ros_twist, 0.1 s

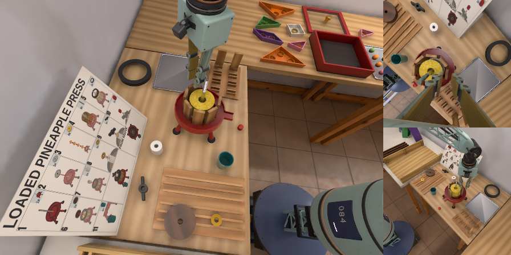R 747 -357 201, 0 -1 -100, 62 -79 0, 28. Base. Camera 746 74 680, -2 -45 -89, -99 -12 8

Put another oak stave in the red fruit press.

twist: {linear: {x: -0.072, y: -0.187, z: -0.018}, angular: {x: -0.03, y: 0.00, z: -0.50}}
gripper: {position: 0.028}
cmd_vel: {linear: {x: 0.000, y: 0.000}, angular: {z: 0.00}}
